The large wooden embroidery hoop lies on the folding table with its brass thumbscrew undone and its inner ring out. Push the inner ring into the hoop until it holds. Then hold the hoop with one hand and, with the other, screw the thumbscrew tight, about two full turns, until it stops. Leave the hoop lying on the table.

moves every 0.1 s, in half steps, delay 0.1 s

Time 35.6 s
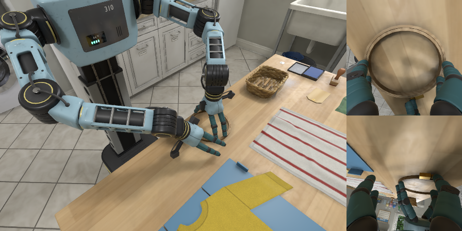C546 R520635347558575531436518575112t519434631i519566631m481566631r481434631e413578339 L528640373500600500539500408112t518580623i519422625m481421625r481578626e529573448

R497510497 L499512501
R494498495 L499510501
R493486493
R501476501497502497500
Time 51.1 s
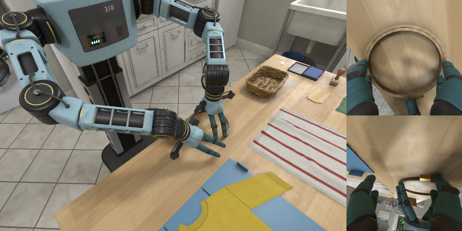C546 R519635347558575531437519575112t519434631i519567631m481566631r481434631e413578339 L528640373500600500538500408112t518580623i519422625m481421625r481579625e529573448

R481484482 L500486503i500501501m500501501r500500501
R474470484i500498501 L499464507i500501501m500502501
R463456487i500499500 L498442514
R447440489i500501500 L498424528t500494504i500505503m500506503r500494503
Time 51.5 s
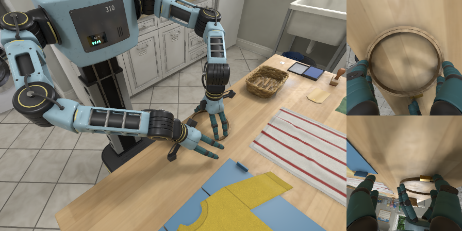C546 R517632344559575530437520575112t519434631i519565632m481566631r481434631e407577336 L528637373500600500539500408112t518580623i519422625m481422626r481579626e530571450

R433428487e432462464 L499416542t500490506i500508504m500508504r500491504
R420416483 L501416555t500489506i500509504m500509504r500490504
R416410482 L501420564t500492504i500507503m500507503r500493503
R422414484 L502430562t500495502i500505502m500505501r500495501
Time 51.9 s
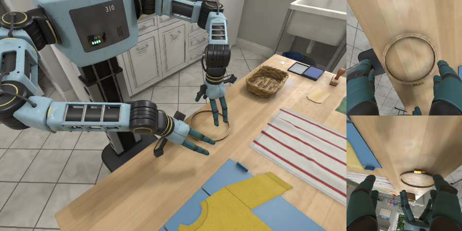C546 R505619341560575529438521576112t519434631i519566631m481566631r481434631e394569329 L529623380501600499539499408112t518570629i519430629m481430630r481570630e534565459

R430426487 L501440555m500503501r500497501
R446444491 L502454542i500502501
R463460493 L501468531
R479476497 L501482517
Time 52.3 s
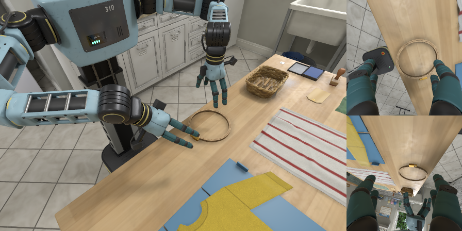C546 R494607339560575529438521576112t519434631i519567631m481566631r481434631e384565327 L529613389500600499539499408112t518567631i519433631m481433631r481566631e536562466

hold
hold
hold
hold
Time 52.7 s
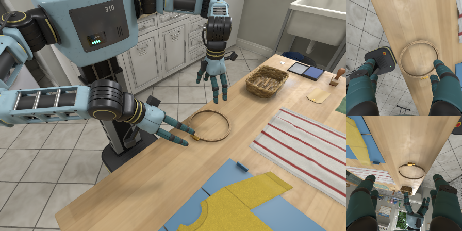C546 R492605339559575529437520575112t519434631i519567631m481566631r481434631e383564327 L529611390500600500539500408112t518567631i519434631m481433631r481566631e536561467

hold
hold
hold
hold
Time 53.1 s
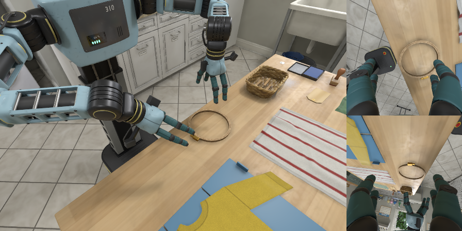C546 R492605339559575530437520575112t519434631i519567631m481566631r481434631e383564327 L529611390500600500539500408112t518567631i519434631m481433631r481566631e536561467

hold
hold
hold
hold
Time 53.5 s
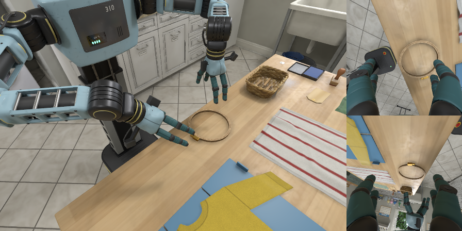C546 R492605339559575530437520575112t519434631i519567631m481566631r481434631e383564327 L529611390500600500539500408112t518567631i519434631m481433631r481566631e536561467

hold
hold
hold
hold
